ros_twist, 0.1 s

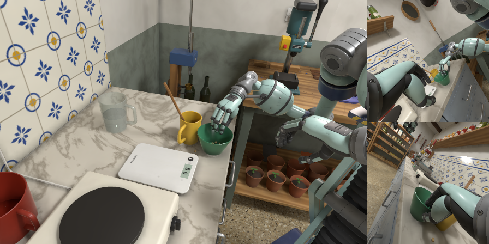R 277 -425 56, 40 15 -91, 84 33 42, 9, tips 15 34 125, 21 56 126, 4 60 125, -12 59 122. L 327 -120 220, 3 -42 -91, -8 90 -42, 36, tips 15 -21 124, 22 -72 126, 4 -73 126, -12 -73 122. Camera 768 108 567, -43 -70 -56, -87 49 5

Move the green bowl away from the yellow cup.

right_twist: {linear: {x: 0.000, y: 0.000, z: 0.000}, angular: {x: 0.00, y: 0.00, z: 0.00}}
right_gripper: {position: 0.003}
right_thumb: {thumb_x: 0.008, thumb_y: -0.042, thumb_z: -0.008}
right_index: {index_x: 0.000, index_y: -0.020, index_z: -0.009}
right_middle: {middle_x: 0.002, middle_y: -0.015, middle_z: 0.001}
right_ring: {ring_x: -0.001, ring_y: 0.029, ring_z: -0.006}
left_twist: {linear: {x: 0.000, y: 0.000, z: 0.000}, angular: {x: 0.00, y: 0.00, z: 0.00}}
left_gripper: {position: 0.037}
left_thumb: {thumb_x: 0.000, thumb_y: 0.000, thumb_z: 0.000}
left_index: {index_x: 0.000, index_y: 0.000, index_z: 0.000}
left_middle: {middle_x: 0.000, middle_y: 0.000, middle_z: 0.000}
left_ring: {ring_x: 0.000, ring_y: 0.000, ring_z: 0.000}
